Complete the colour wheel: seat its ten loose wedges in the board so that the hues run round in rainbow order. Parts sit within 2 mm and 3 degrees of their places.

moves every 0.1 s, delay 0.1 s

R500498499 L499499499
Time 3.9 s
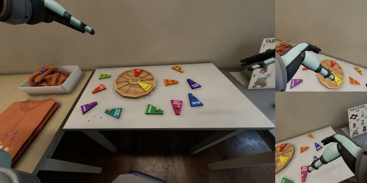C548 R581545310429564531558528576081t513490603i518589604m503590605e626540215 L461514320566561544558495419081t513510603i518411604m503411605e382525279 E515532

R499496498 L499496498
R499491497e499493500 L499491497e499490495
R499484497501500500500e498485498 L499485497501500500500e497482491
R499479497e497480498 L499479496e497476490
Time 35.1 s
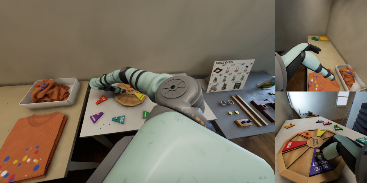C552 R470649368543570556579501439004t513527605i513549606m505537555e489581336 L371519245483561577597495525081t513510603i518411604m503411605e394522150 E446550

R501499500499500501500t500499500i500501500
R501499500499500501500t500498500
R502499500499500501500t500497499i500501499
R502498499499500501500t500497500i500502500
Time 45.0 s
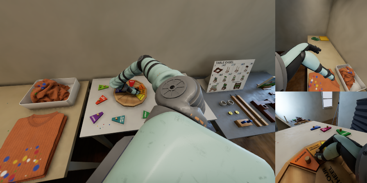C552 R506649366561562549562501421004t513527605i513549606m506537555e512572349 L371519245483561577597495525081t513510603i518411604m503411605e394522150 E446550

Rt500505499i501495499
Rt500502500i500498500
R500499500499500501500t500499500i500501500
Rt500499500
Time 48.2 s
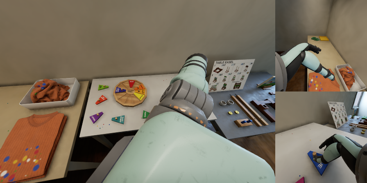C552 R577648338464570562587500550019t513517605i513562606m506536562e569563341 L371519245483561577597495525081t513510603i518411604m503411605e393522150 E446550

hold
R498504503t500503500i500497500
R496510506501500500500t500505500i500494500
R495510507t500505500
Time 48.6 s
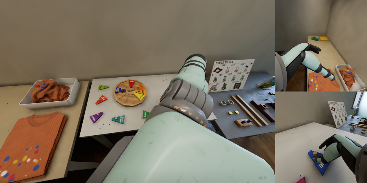C552 R576650339464570562587500550017t513519605i513560606m506536562e569563341 L371519245483561577597495525081t513510603i518411604m503411605e393522150 E446550

R496508505t500505500i500494500
Rt500505500i500494500
R500500500t500504500i500494500
Rt500505500i500494500
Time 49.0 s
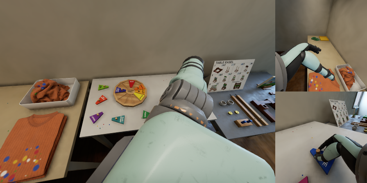C552 R575653341464569563587500550008t513525605i513553606m506536562e568566341 L371519245483561577597495525081t513510603i518411604m503411605e393522150 E446550

Rt500505500i501494500
Rt500501499i500497499
Rt500505498i501494497m500500499
Rt500506498i501493497m500500497
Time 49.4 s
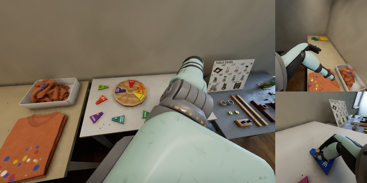C552 R575653341464569563587500550005t513526605i513550606m506536562e568566341 L371519245483561577597495525081t513510603i518411604m503411605e393522150 E446550

R500496500t500508498
R500486499t501507498m500500497
R499475499500501500500m500500497
R492467500500503500500e508467499
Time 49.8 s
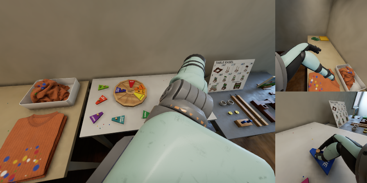C552 R575649341465569563587500549004t513527604i513549605m506537559e568564341 L371519245483561577597495525081t513510603i518411604m503411605e393522150 E446550

R482465502500506500500e508463498
R469476504499511500500m500500498e498477502
R459490506499515500500
R456497507499516500500
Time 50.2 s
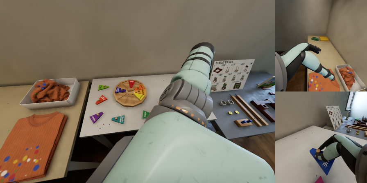C552 R565638343474570566593500537004t513527604i513549605m506537557e569551342 L371519245483561577597495525081t513510603i518411604m503411605e393522150 E446550

R458499507499515500500
R460499506499514501500
R461499505499514501500e474512512
R457499506499516500500e465513514
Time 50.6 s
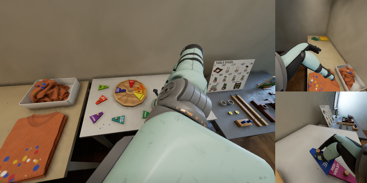C552 R547638346489572569599501515004t513527604i513549605m506537556e562555346 L371519245483561577597495525081t513510603i518411604m503411605e393522150 E446550

R452499507499518500500
R446499508498520500500
R442498509498521501500
R440498508498522501500
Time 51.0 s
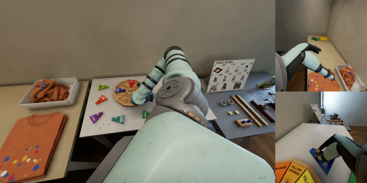C552 R525638350508573568599501487004t513527604i513549605m506537556e545560352 L371519245483561577597495525081t513510603i518411604m503411605e393522150 E446550

R440498508498523501500
R441498509498522501500
R442498510498522502500
R441498510498522502500
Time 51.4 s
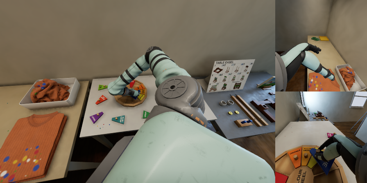C552 R499638354529575559589502454004t513527604i513549605m506537556e522563353 L371519245483561577597495525081t513510603i518411604m503411605e394522150 E446550

R443500510499521502500
R451505509500518502500
R463510507500514502500
R479511504500508502500
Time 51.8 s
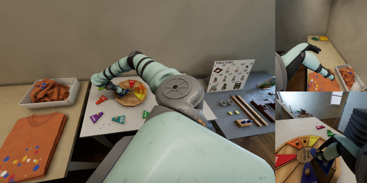C552 R476639358544577547571502429004t513527604i513549605m506537556e499566347 L371519245483561577597495525081t513510603i518411604m503411605e394522150 E446550

R492510502500503501500
R500506501
hold
hold
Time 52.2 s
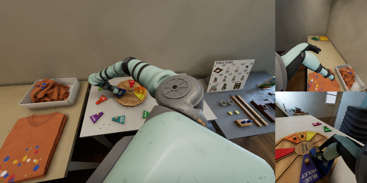C552 R471643359546577544567503425004t513527604i513549605m506537556e492571343 L371519244483561577597495525081t513510603i518411604m503411605e394522150 E446550

hold
R502503500497501504500
R503508500494501507500
R504507501496501505500
